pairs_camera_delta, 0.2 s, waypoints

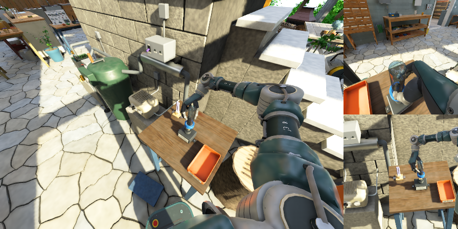R 102 17 645, 3 97 22, -100 3 -3, 32, tips 15 20 124, 23 67 125, 6 66 126, -10 41 58, -21 40 53. Base. Camera 688, 0 -66 -75

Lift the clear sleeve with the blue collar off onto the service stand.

position x=+0 y=-31 z=-35 rotation rx=-0.2 ry=-0.1 rz=+0.0 grip=-15 thumb thumb_x=+2 thumb_y=+19 thumb_z=-4 index index_x=-1 index_y=-7 index_z=-2 middle middle_x=+0 middle_y=-9 middle_z=-4 ring ring_x=+0 ring_y=+1 ring_z=-1 little little_x=+0 little_y=+0 little_z=-1 | base forward=+0 left=+0 turn_left=+0.0
